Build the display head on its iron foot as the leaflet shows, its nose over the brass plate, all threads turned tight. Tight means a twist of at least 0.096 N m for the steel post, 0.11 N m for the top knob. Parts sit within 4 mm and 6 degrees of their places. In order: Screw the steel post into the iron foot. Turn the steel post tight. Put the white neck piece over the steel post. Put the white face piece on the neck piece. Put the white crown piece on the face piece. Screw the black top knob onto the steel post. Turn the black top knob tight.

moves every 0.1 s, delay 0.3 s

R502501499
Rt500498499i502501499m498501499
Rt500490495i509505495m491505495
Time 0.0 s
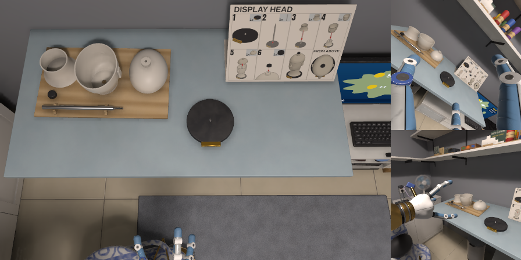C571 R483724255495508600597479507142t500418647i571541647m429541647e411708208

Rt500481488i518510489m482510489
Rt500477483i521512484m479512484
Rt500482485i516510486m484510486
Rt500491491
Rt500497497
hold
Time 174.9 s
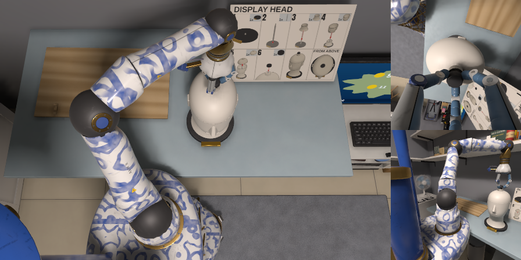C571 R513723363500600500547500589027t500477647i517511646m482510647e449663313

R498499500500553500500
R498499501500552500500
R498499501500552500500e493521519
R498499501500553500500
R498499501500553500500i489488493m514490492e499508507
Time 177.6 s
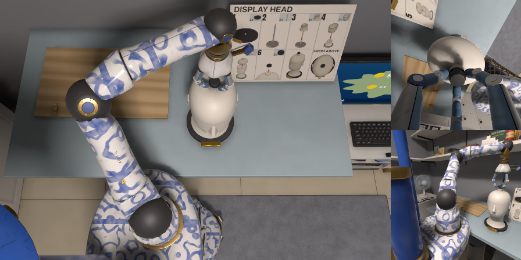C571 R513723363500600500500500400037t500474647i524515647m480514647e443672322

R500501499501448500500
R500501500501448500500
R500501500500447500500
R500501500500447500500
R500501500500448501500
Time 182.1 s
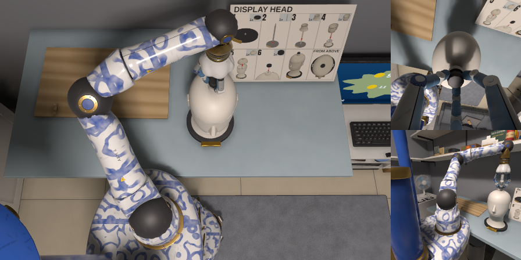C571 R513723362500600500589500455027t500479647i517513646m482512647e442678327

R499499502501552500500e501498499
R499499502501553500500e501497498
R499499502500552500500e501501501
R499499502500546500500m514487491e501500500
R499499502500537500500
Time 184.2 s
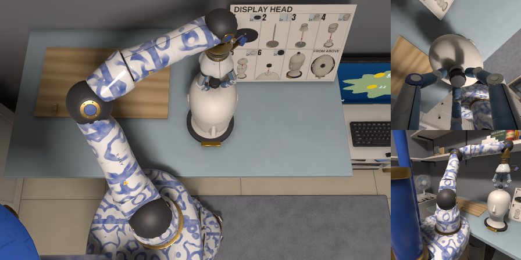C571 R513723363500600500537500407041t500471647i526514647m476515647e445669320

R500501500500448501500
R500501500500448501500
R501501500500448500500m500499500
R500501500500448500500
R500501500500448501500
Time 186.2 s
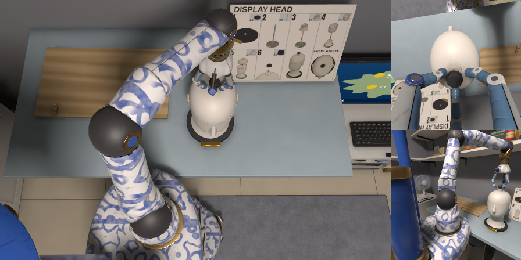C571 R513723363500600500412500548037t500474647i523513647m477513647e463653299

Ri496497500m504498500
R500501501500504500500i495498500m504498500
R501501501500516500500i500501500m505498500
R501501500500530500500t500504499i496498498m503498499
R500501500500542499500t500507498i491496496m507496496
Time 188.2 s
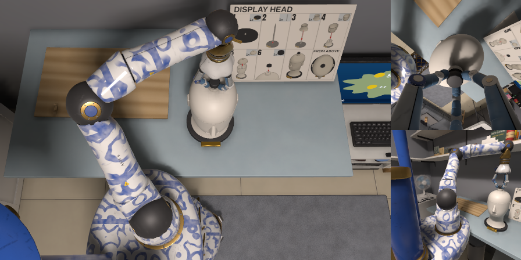C571 R514723363501600500600499510027t500477646i516511647m483512647e443673323

R498500502500552500500e501500501
R498499501500552500500e501500500
R498499502500553500500m514489492e501498498
R498499502500553500500e501496497
R498500502501552500500e501497498
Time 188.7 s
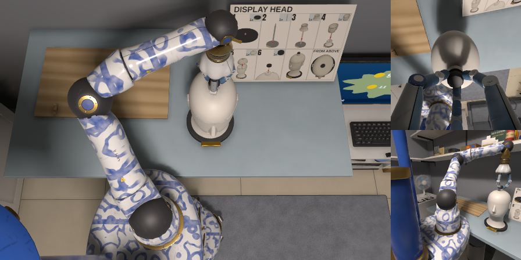C571 R513723362500600500571500430027t500477646i517512647m483513647e442678327

R498500502501551500500e501498499
R499499502500546500500e502497498
R499499503500538500500e502497498
R499499503500522500500
hold
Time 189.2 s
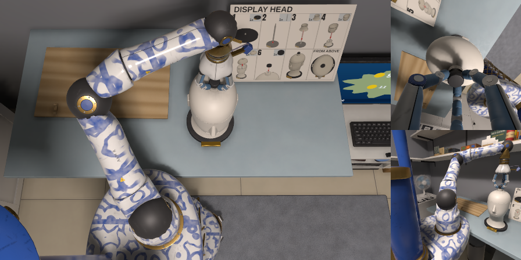C571 R513724362500600500475500403027t500478646i518511647m484513646e441677327

hold
Ri485491492m511489493
Rt500506498i488493495m508491495
Rt500502499i496497498m503497498
Rt500499500i501500500m499500500
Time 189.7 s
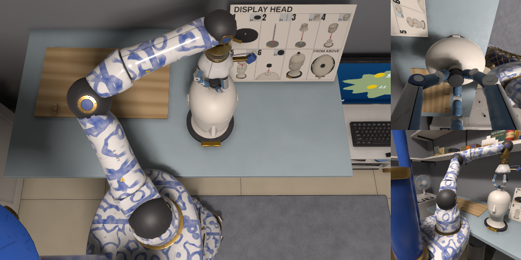C571 R513724362500600499456500410027t500477646i519511647m485513646e441678327

R500500502501497500500t500499500i501500500m499500500
R500500501501494500500t500498500i501500500m498500500
R500501500500482501500t500497500m498500500
R501501500500468501500t500495500i504501499m494502500
R501501500500457500500t500497500i504500498m494502500
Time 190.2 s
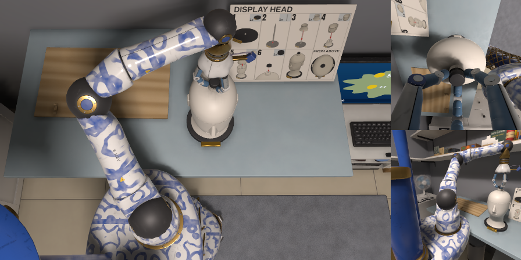C571 R513723363500600500460500408032t500476646i522514648m483514647e441677326

R500502500500451500500m494501500
R500502500500448500500i501500499m497499500
R500501499500447500500m498499500
R500501499500447500500i499500500
R500501500500448501500
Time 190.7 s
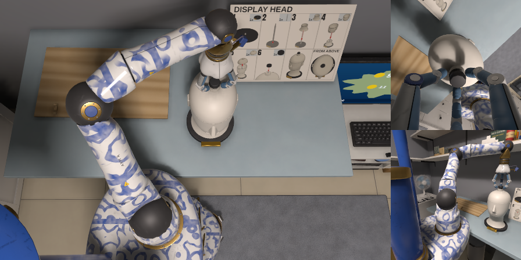C571 R513723363500600500536500407041t500472646i525515646m476515647e445668318

R500501500500448501500
R500501500500447500500
R500501500501447500500
R501501500500448501500
R501501500500448501500
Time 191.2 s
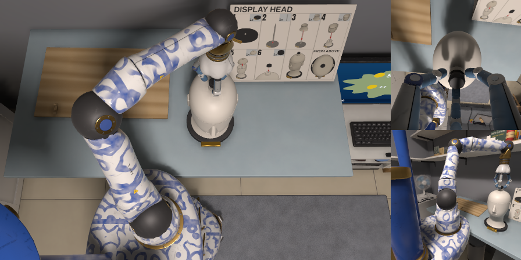C571 R513723363500600499597500478041t500472646i525515646m475514647e453659308

R500501500500447501500
R499501500500447501500
R500501500500448501500
R500501500500448501500e507496493
R500501500501448501500e501499498
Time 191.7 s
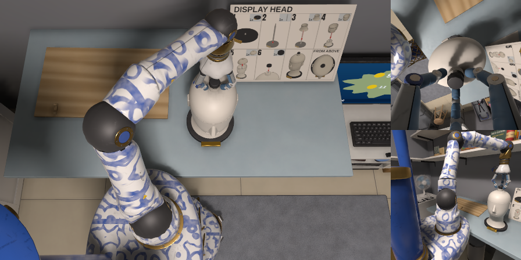C571 R513723363500600500573500568041t500472646i525515646m475514647e461654301

R499501500501447501500
R500501500500447500500e501500499
R501501500500448500500e498501502
R500502500500448501500
R499501500500447501500e501499499
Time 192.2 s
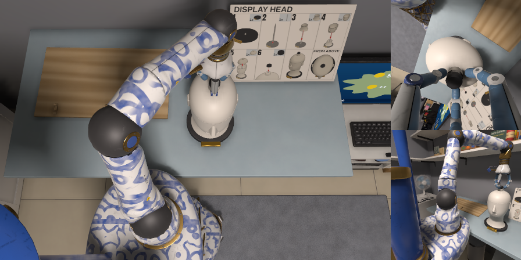C571 R513723363500600500494500600041t500472646i525515646m475514647e463653299

R501501499500448500500t500502501i498499501m503498500e497500501
R500501500500454500500t500504501i496498501m505497500
R499501501500463501500t500505500i496497500e501500499
R500501500500478500500t500506500i495497500m505497500
R500501500t500500499i495497500m505497500e496501502
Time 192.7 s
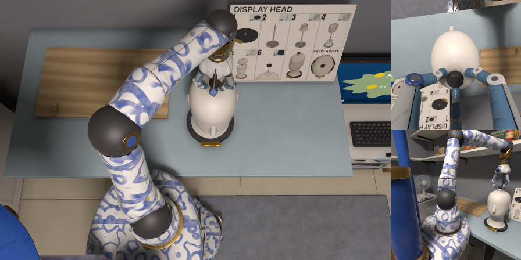C571 R513723363500600500411500546037t500474647i523514647m478513647e463653299

Ri495497500m505497500e496501502
R500501501500503500500t500505498i496497498m504498498
R500501500500516500500t500512496i490494494m510495494
R500501500500531500500t500518494i483491490m516491491
R500501500500543500500t500518493i480489489m518488490
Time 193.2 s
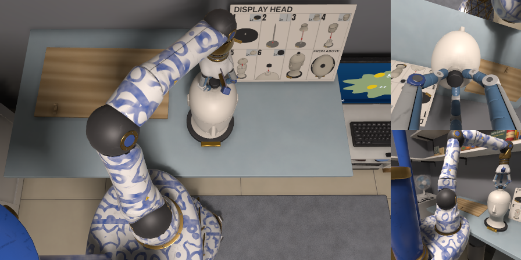C571 R513723363500600500404500529029t500475647i519511648m482510647e461654300

R500500500500549499500t500517493m517488490
R499500500500552499500
R499500500500553500500i482488490
R499500500500553500500
R499500500500552500500
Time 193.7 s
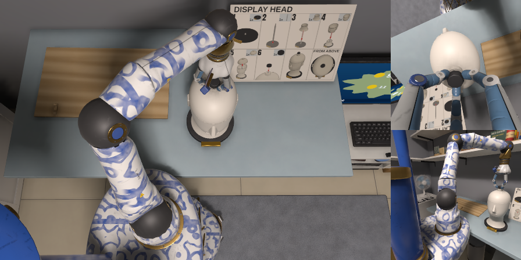C571 R513723363501600500452500588026t500478647i517511646m483510646e455658306

R499500500500552500500e490511512
R499500500500553500500
R498499500500553500500
R498499501500553500500
R498499500500552500500i484487490m519487489
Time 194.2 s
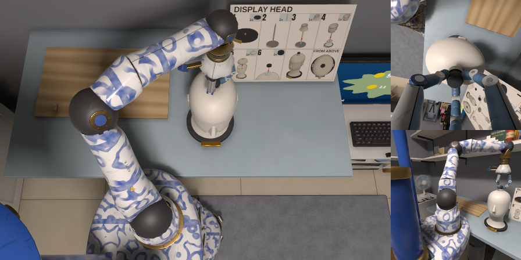C571 R513724363500600500546500589026t500478647i517511646m483510647e448665315

R498499501500552500500
R498499501500553500500e492520519
R498499501500553500500
R497499502500552500500e498508507
R498499501500552500500e500503502
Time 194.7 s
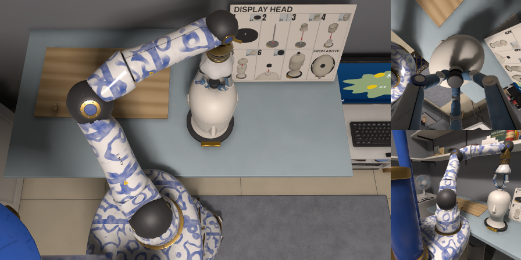C571 R513724362500600500599500511026t500478647i517512646m482511647e442675325

R498499501500553500500e501500500
R498499502500553500500t500514493i483485489m518484488e501498499
R499499502500553500500e501498499
R499499502500553500500e501498499
R499499502500553500500t500514494i481488489m516482488e501497498
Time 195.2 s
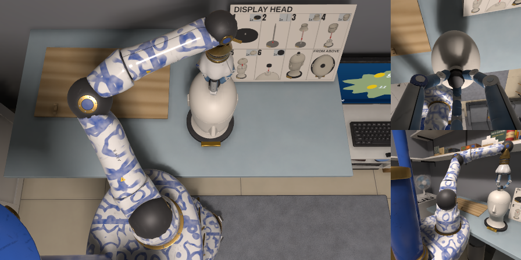C571 R513724362500600500565500424026t500479646i519511647m484513647e441678327

R499499502501552500500e501501501
R500499502501546500500i478490489m513480489e501500500
R500499502500538500500
R501499502500523500500i477492488m511479489
R501499502500509500500
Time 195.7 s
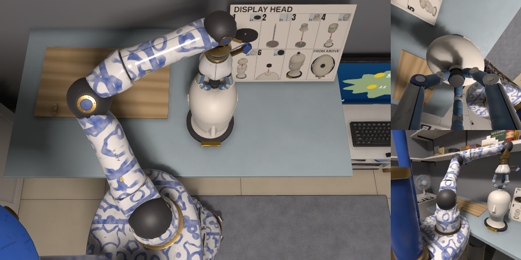C571 R513724362500600500478500402027t500479646i521509647m487514646e441678327

Rt500515493i476493488m510478489
hold
Rt500511495i482493492m511485492
Rt500504499i494498498m503494498
R501499501500499500500t500499500i501500500m499500500
R501499501500498500500t500498500m499500500
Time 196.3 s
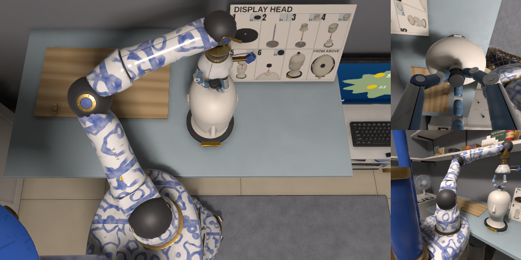C571 R513724363500600500459500409027t500479646i521509647m487514646e441680329

R501500501500495500500t500498500i501500500m498500500
R501501500500483500500t500497499i501500499m498499499
R500501500500471500500t500503500i496501499m498493500
R500501500500466500500t500505500i496501499m498494500
R500501500500467500500t500504500i497500499m498496500
R500501500500479500500t500501500i498498499m502497499
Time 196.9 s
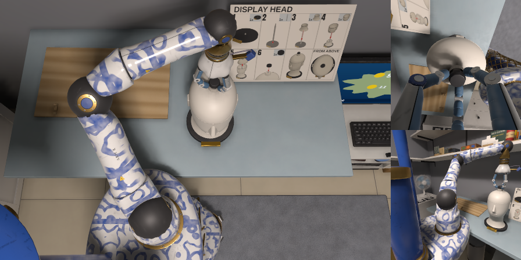C571 R513724363500600500475500403034t500476646i524511647m483516647e442677326

Rt500508496i488492494m514493493
Rt500516492i478486489m525488487
R500501500500504500500t500519490i476485486m527487484
R500500500500516500500m526488485
R500500500500530500500i475487486
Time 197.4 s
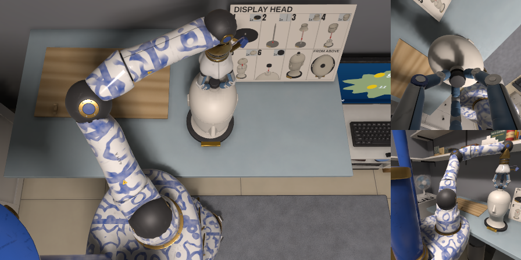C571 R513724363500600500513500401028t500480646i521512646m481510647e443673323

R500500500500536500500t500518491i474488486m525486484
R501499499500535500500t500518490i470491484m524482483
R501499499500523500500t500519490i466494483m522479483
R501499499i465497483m520478483
R501499499i464498483m520477483
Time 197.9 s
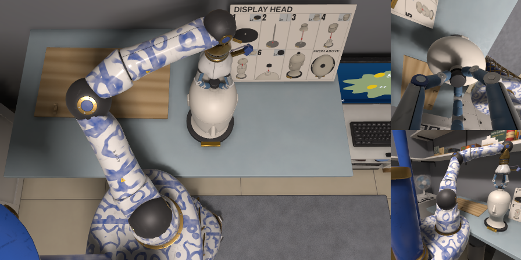C571 R512724363500600500471500404027t500482645i525505646m488515646e441678327

hold
Rt500515493i471495487m518485488
Rt500505498i490498497m506494497
Rt500499500i501499500m500501500
Rt500499500i501500500
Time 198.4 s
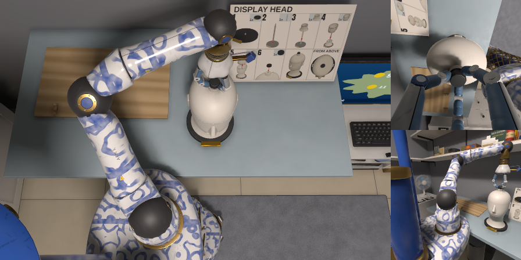C571 R513724363500600500459500409026t500482645i524506646m487514646e441679328

Rt500499499i501501499m499501499
Rt500499499i501501499m499501499
Rt500494500i504504500m494502500
Rt500486500i507510500m486504500
Rt500484501i508512501m483504501
Rt500490500i504509500m488502500
Rt500496500i501504500m494500500
